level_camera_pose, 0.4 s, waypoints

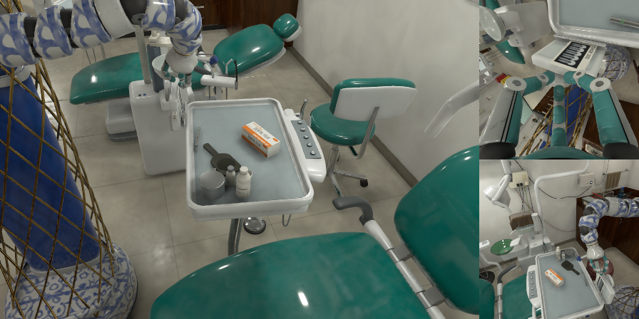R -180 543 977, -24 86 46, -41 34 -85, 16, tips 0 -16 146, 14 8 147, -14 8 147. Camera 717, 1 67 74, 100 -2 0
R455636494476586546459534415016t500500500i500500500m500500500

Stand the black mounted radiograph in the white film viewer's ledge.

R455632494484589543459533415088t500460500i536521500m464521500
